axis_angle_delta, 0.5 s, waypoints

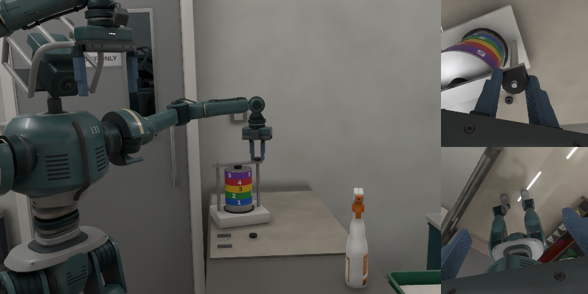R 408 -84 572, 0 0 -100, 0 -100 0, 110. L 208 725 258, 0 0 -100, 93 36 0, 29. Base. Camera 1139 -602 601, -63 75 -18, 77 64 -3

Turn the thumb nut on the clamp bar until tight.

right position: 0.0 0.0 0.0
left position: 0.0 0.0 0.0; rotation: -0.01 -0.01 -1.00 16.9; gripper: 2.1
